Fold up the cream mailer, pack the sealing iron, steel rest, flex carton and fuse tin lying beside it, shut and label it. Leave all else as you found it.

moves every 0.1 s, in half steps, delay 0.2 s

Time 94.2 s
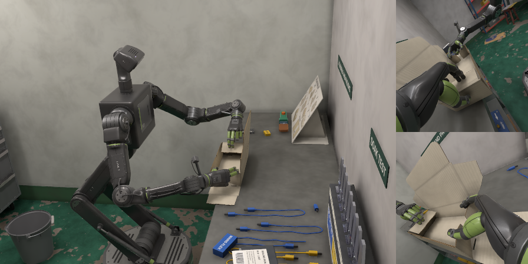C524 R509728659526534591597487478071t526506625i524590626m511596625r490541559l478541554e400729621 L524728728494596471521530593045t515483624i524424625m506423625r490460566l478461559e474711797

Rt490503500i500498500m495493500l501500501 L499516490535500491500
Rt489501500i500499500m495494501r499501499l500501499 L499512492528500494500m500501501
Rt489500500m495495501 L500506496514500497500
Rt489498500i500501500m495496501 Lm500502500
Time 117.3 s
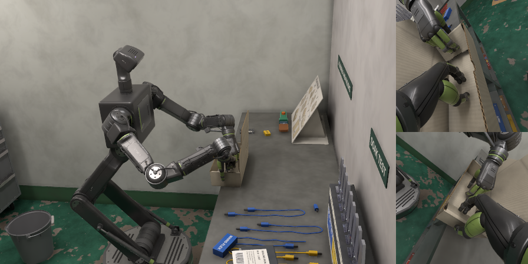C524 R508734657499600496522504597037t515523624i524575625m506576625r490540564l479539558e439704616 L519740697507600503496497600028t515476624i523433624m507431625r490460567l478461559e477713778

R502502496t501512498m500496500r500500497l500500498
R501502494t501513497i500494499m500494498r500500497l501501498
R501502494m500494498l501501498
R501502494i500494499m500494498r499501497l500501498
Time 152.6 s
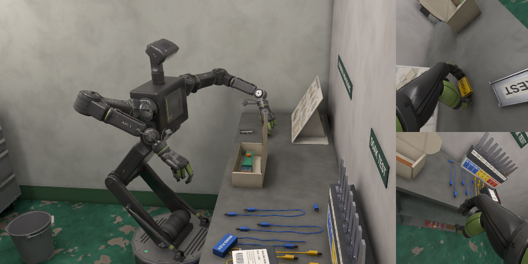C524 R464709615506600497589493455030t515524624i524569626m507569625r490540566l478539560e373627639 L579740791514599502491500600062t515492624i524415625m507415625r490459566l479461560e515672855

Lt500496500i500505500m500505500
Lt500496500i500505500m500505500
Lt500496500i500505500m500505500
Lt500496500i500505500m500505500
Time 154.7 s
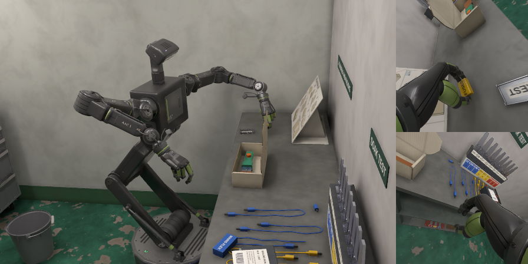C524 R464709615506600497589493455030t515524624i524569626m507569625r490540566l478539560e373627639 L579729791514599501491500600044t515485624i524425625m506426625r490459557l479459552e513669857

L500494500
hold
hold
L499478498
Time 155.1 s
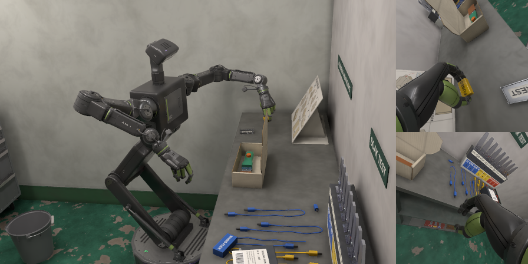C524 R464709615506600497589493455030t515524624i524569626m507569625r490540566l478539560e373627639 L579719791514599502491500600044t515485624i524425625m506426625r490458556l478458551e513668857

L499462498
L500472500
hold
hold
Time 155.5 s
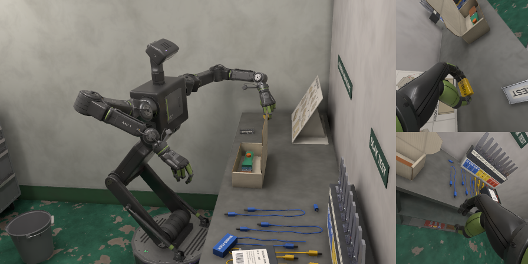C524 R464709615506600497589493455030t515524624i524569626m507569625r490540566l478539560e373627639 L579715791514599501491500600044t515485624i524425625m506426625r490458556l478458551e513667857

hold
hold
B500499501
Lt500488499 B498492507
B496479519
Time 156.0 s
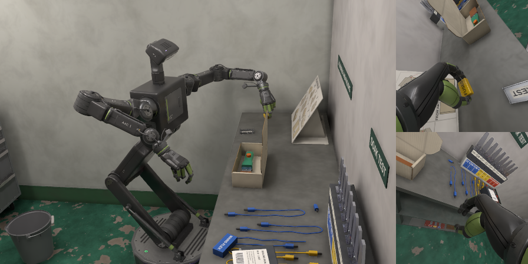C524 R464709615506600497589493455030t515524624i524569626m507569625r490540566l478539560e373627639 L579714791514599501491500600044t515485624i524425625m506426625r490458556l478458551e513667857

L494494496500500500500 B493465531
B491454540
B490447546
B491446547
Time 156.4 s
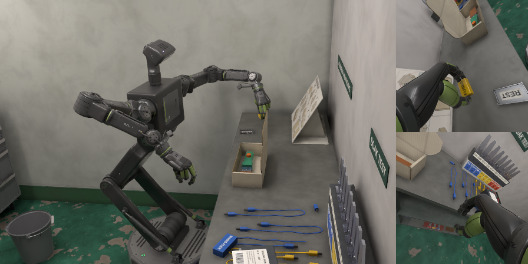C524 R467709610506600497592493461030t515524624i524569626m507569625r490540566l478539560e374627630 L570714793513599502484500599044t515485625i524425625m506426625r490458556l478458551e502667855

B492450544
B493459536
B495472525
B497487512
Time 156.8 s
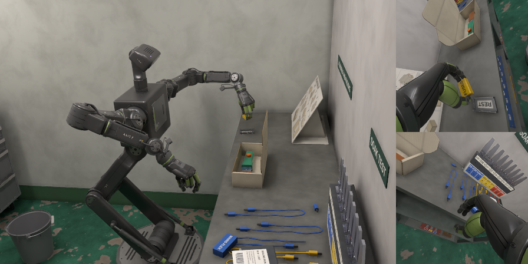C524 R471709595507600499596493475030t515524624i524569626m507569625r490540566l478539560e378627604 L548713791513599504471500596044t515485625i524425625m506426625r490458556l478458551e473667844

hold
hold
hold
hold
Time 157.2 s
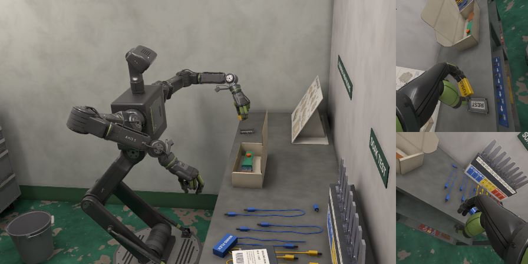C524 R474709594507600499597493478030t515524624i524569626m507569625r490540566l478539560e380627595 L544714791513599504467500595044t515485625i524425625m506426625r490458556l478458551e463667840

hold
hold
hold
hold
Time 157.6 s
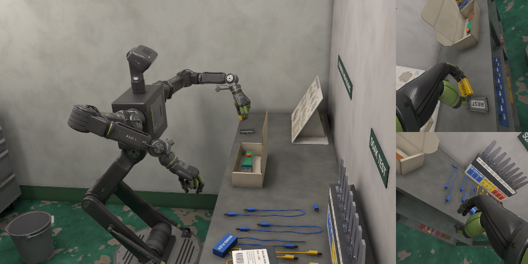C524 R474709594507600499597493478030t515524624i524569626m507569625r490540566l478539560e380627595 L544714791513599505468500595044t515485625i524425625m506426625r490458556l478458551e464667840

L501500458500506498500
L501500413502512496500
L501500397502512496500
L501500397502512496500
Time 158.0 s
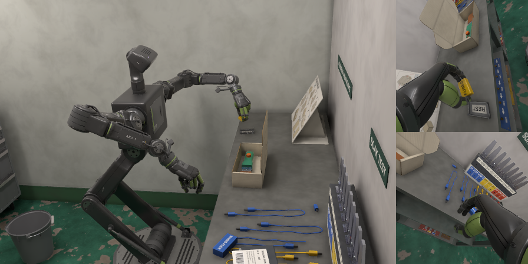C524 R474709594507600499597493478030t515524624i524569626m507569625r490540566l478539560e380627595 L544714785514599504471500596044t515485625i524425625m506426625r490458556l478458551e465668839

L501500399500514496500
L501498401500514496500
L499498401500512496500e552508460
L499500401499512494500
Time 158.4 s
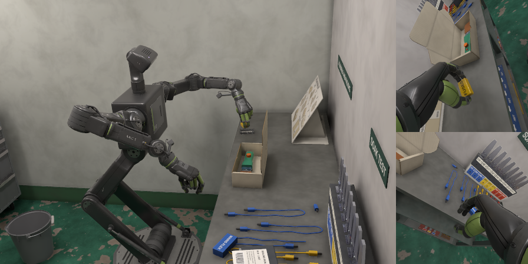C524 R474709593507600499597493478030t515524624i524569626m507569625r490540566l478539560e380627595 L544714762517598504480500598044t515485625i524425625m506426625r490458556l478458551e475672833

L499498401499514494500
L499500401500514496500
L501500401500512496500
L499498401500512496500
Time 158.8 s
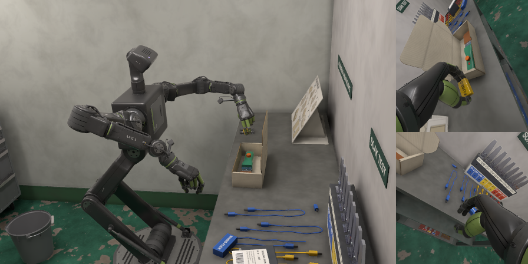C524 R474709593507600499597493478030t515524624i524569626m507569625r490540566l478539560e380627595 L545714740521598502490500600044t515485625i524425625m506426625r490458556l478458551e487675823

L499498401499514494500
L500500403499514494500
L500500403500512496500e538500425
L500498403500512496500e536494422
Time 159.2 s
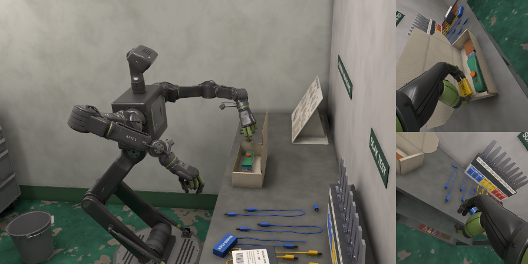C524 R474709593507600499597493478030t515524624i524569626m507569625r490540566l478539560e380627595 L545714717524597500500500600044t515485625i524425625m506426625r490458556l478458551e499677808

L500498403499514494500
L500498403497514494500
L500498403497512494500
L500498403500512496500
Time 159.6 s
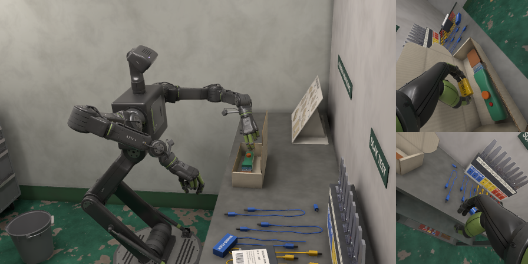C524 R474709593507600499597493478030t515524624i524569626m507569625r490540566l478539560e380627595 L546715695527596497511500599044t515485625i524425625m506426625r490458556l478458551e506677790

L500498403500514496500
L498502410497512494500
L498522446498506496500
L499548486498502498500i499506499m500505499e495522487
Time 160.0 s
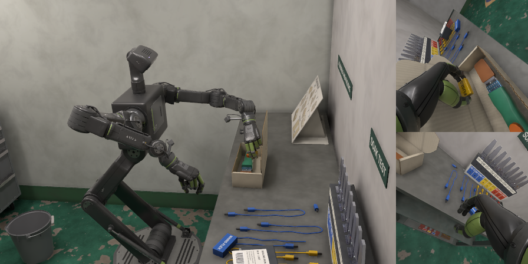C524 R474709593507600499597493478030t515524624i524569626m507569625r490540566l478539560e380627595 L546715673529596494520499598044t515485625i524425625m506426625r490458556l478458551e510678769

L499560506e494528503
L499560506e494528499
L498560502
L498556500
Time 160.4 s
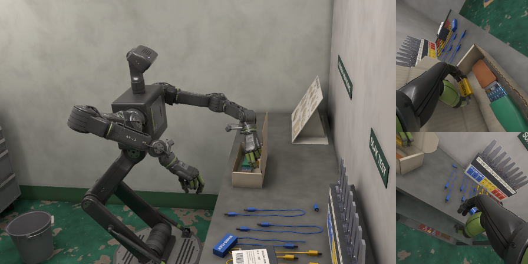C524 R474709593507600499597493478030t515524624i524569626m507569625r490540566l478539560e380627595 L546726669530595493522500598044t515485625i524425625m506426625r490458556l478458551e509682763

L498546502
L498532502
L498516502
hold
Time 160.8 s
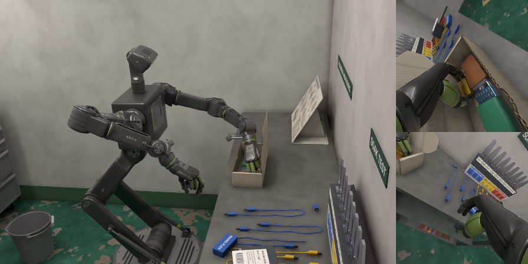C524 R474709593507600499597493478030t515524624i524569626m507569625r490540566l478539560e380627595 L546737668530595493522500597044t514485625i524425625m506426625r490458556l478458551e507688762

L498498504
hold
Lt502491499i500505499m500504499
Lt501497500i500502500m500501500
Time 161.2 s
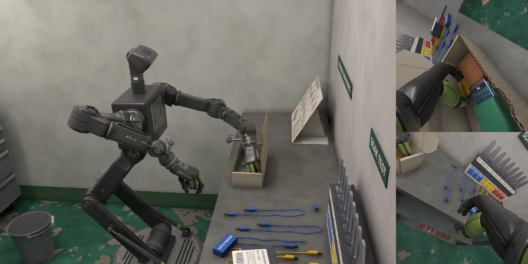C524 R474709593507600499597493478030t515524624i524569626m507569625r490540566l478539560e380627595 L546739668530595493522500598044t514485625i523425625m506425625r490458556l478458551e507689762

Lt500501500i500499500m500499500
Lt500503500i500497500m500497500
Lt500505500i500495500m500495500
Lt500511500i500487500m500488500r500500503l500501501
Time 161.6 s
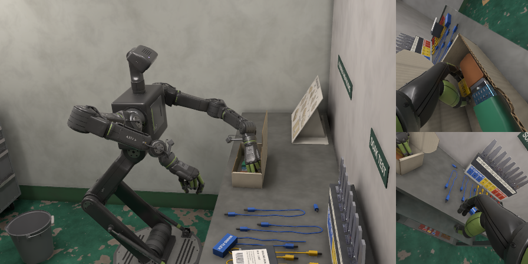C524 R474709593507600499597493478030t515524624i524569626m507569625r490540566l478539560e380627595 L546739668530595493522500598046t514486625i524425625m506425626r490458556l478458551e507689762

Lt501507500i500486500m500490500r500501504l501502505
Lt501503500i500488499r500500505l500501504
Li500497500r500500504l500501503
Li500502500r500500503l500500502
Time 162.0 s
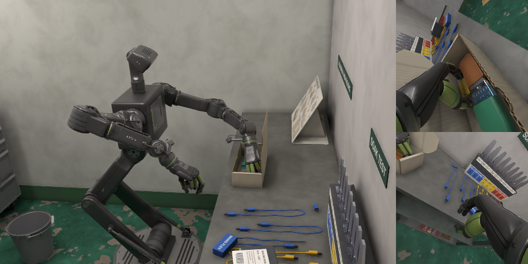C524 R474709593507600499597493478030t515524624i524569626m507569625r490540566l478539560e380627595 L546739669530595493522500598068t514495625i523411626m506413626r490458559l478460554e507689762

L498496502i500504500
L498484502r500500502l501500502
L498468502r500500502
L500448502l501500502
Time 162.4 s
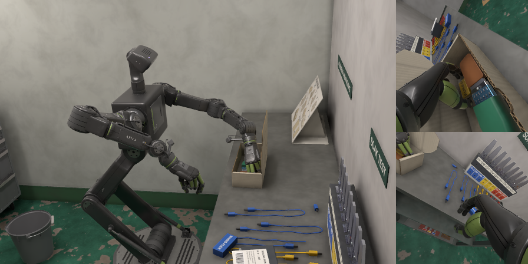C524 R474709593507600499597493478030t515524624i524569626m507569625r490540566l478539560e380627595 L546739669530595493522500598067t515494625i523412625m506412625r490458563l478460557e507689762

L500436502r500501501
L498432502r500501501l500500502
L498438502
L498460502r500501501
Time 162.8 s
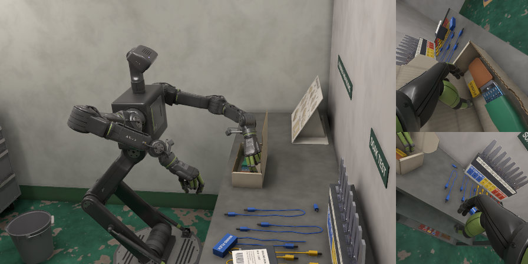C524 R474709593507600499597493478030t515524624i524569626m507569625r490540566l478539560e380627595 L546727669530595493522500598066t515494625i523412625m506412625r490459565l479460559e508685763

hold
hold
hold
hold
hold
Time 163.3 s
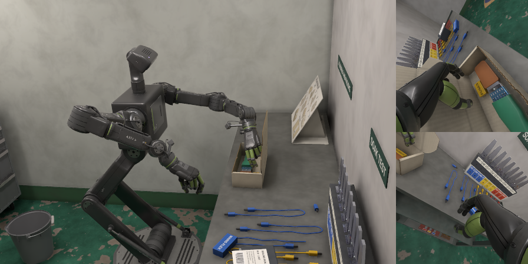C524 R474709593507600499597493478030t515524624i524569626m507569625r490540566l478539560e380627595 L546720669530595493522500598066t515494625i523412625m506412625r490460566l478461560e509681763

L498498504
hold
L498498504
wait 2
R507500487500504500500t500494500i500506500m500506500 L501496542500486502500t500506500i500494500m500494500e504490538
R515502474500508502500t500484500i500517500m500517500 L501494580501472506500t500515499i500485500m500485500
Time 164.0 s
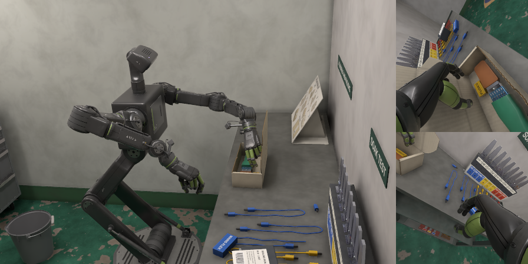C524 R474709593507600499597493478030t515524624i524569626m507569625r490540566l478539560e380627595 L546721669530595493522500598066t515494625i523412625m506412625r490460566l478461560e509681763

R519502472500508502500 L502494596501466506500
R519502470500508502500t500489500 L502496596501464506500
R519502468500508502500 L504496592499466508500
R519504468500508502500 L504494592499466508500
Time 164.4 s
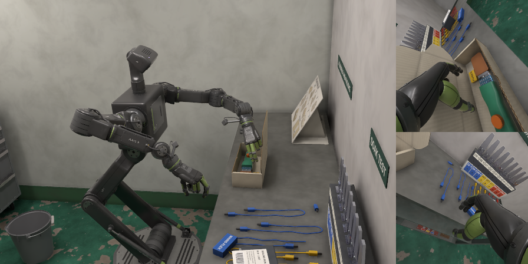C524 R477710587505600499596494473059t515510625i524584626m507585625r490540566l478539560e382630593 L547720686528596499501500600094t515508624i523398625m506399626r490460566l478461560e509680777

R519504468500508502500 L502494592501466506500
R517502468500508502500 L502496594501466506500e475488571
R517502470500508502500 L504496594499466506500
R519502470500508502500e519526486 L504494594497466506500
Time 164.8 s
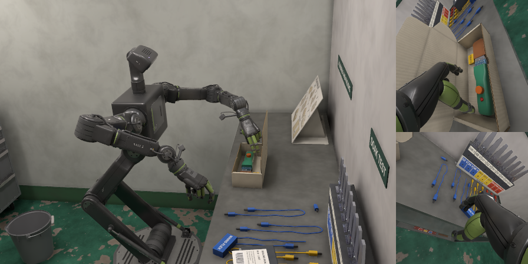C524 R482711580503600499594497467063t515508625i524586626m507586625r490540566l478539560e386634590 L547719706522597505475501597096t515509624i523397625m506398625r490460566l478461560e504679795

R519502468500508502500e521528486 L504494594497466506500
R519502468500508502500e519532486 L504496594499466506500
R519502468500508502500e519536486 L502496594499466506500
R519502470500508502500e519536488 L502496594497466506500
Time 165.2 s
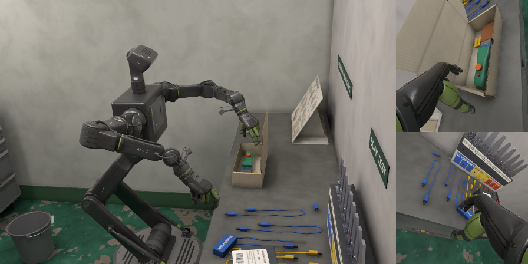C524 R486712573502600500592498462063t515508625i524586626m507586625r490540566l478539560e390640587 L548719724517598507453501588096t515509624i523397625m506398625r490460566l478461560e497677811

R519502470500508502500 L504494594496466504500
R517504468500508502500 L504496594496466504500
R514502464498510502500e521518494 L504494594496466504500
R514502464500510502500 L502496594496466504500
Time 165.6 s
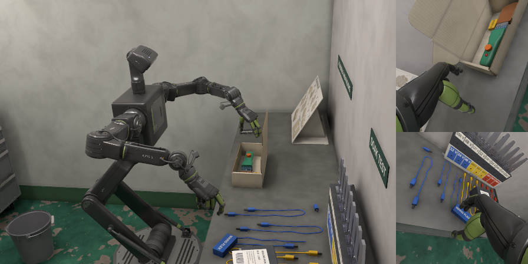C524 R490713566500600501590500456063t515508625i524586626m507586625r490540566l478539560e394649584 L549718745510599509432501573096t515509624i523397625m506398625r490460566l478461560e487675823

R516500466500508502500 L502496594494466503500
R519500468500508502500 L504494594494466503500
R519500468500510500500 L502494594494466503500
R518500466500510500500 L502496596494466503500
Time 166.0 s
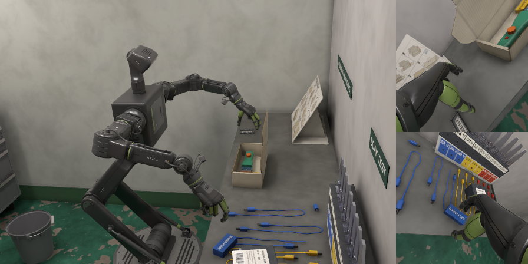C524 R495714558498600501586503450063t515508625i524586626m507586625r490540566l478539560e400648583 L550717768505600506413501550096t515509624i523397625m506398625r490460566l478461560e476672833

R516500464500508502500 L502496596496466502500
R516500466500508502500 L504496594496466502500
R516502466500508502500 L504496594494466501500
R517506468500508500500 L501496588494468501500
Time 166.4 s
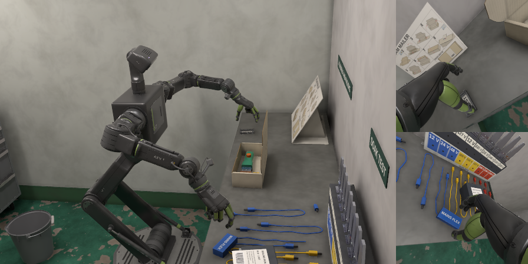C524 R500715550496600503583505444063t515508625i524586626m507586625r490540566l478539560e410644584 L550717789502600503403501525096t515509624i523397625m506398625r490460566l478461560e465669839

R510532481 L500496552498482500500
R501556492498502500500 L498496516500494500500
R498542496
R498514500
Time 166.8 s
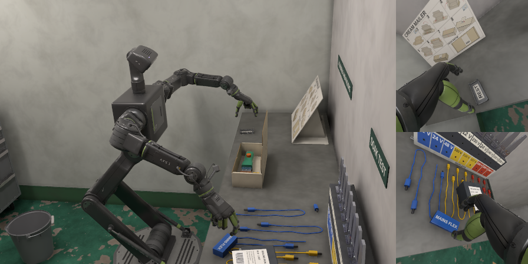C524 R503721545496600504580506441063t515508625i524586626m507586625r490540566l478539560e418644584 L551716804501600500400501507096t515509624i523397625m506398625r490460566l478461560e459666842

L498498500
hold
hold
hold
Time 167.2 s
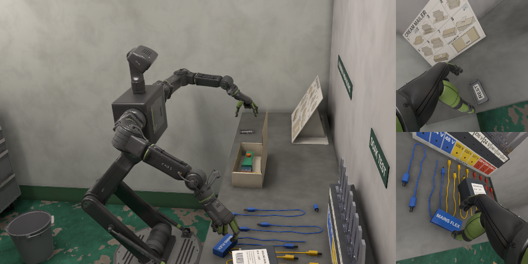C524 R503725545496600503580505441063t515508625i524586626m507586625r490540566l478539560e420645584 L551716804501600500400501507096t515509624i523397625m506398625r490460566l478461560e459666842

L500498500
hold
hold
L498498500
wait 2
R501518512498496496500
R502540522495494492500
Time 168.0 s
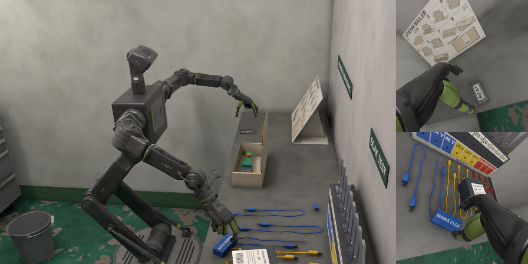C524 R503725545496600503580505441063t515508625i524586626m507586625r490540566l478539560e420645584 L551716804501600500400501507096t515509624i523397625m506398625r490460566l478461560e459666842

R500552518495496492500
R501550510
R500540504
R498526500
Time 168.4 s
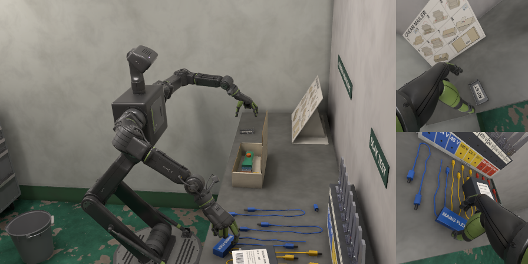C524 R503733548499600500582501443063t515508625i524586626m507586625r490540566l478539560e421647584 L551716804501600500400501507096t515509624i523397625m506398625r490460566l478461560e459666842

R498512500 L498498500
R498502500
hold
R498498500498500500500
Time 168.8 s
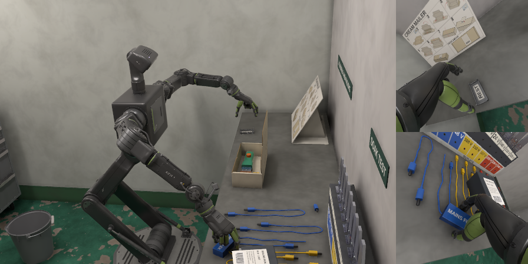C524 R504740549500600501582501443063t515508625i524586626m507586625r490540566l478539560e424649584 L551716804501600500400501507096t515509624i523397625m506398625r490460566l478461560e459666842

hold
hold
Rt500505500i500496500m500495501
R498496500
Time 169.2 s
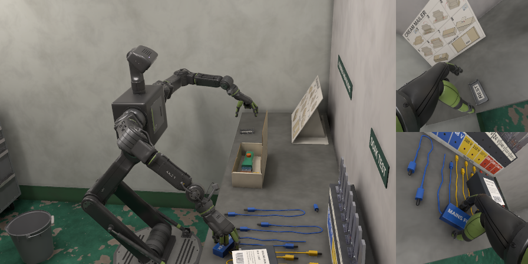C524 R504740549500600500582500443063t515508625i524586626m507586625r490540566l478539560e424648585 L551716804501600500400501507096t515509624i523397625m506398625r490460566l478461560e459666842

Ri500496500m500495500
Rt500504500i500495500m500494500
Rt500504500i500495500m500494500
Ri500495500m500495500
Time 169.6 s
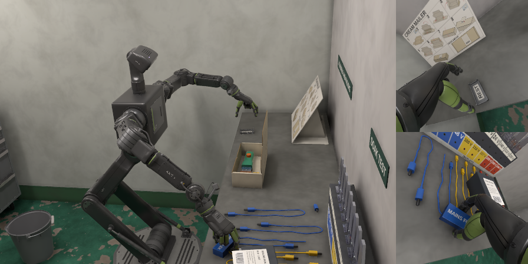C524 R504740549500600500582500443055t515512625i524582626m507582626r490540566l478539560e424648585 L551716803501600500400501507096t515509624i523397625m506398625r490460566l478461560e459666842

Rt500504500i500494500m500494500
Rt500504500i500494500m500494500
Rt500504500i500494500m500494500
Rt500500499i500497500m500500499
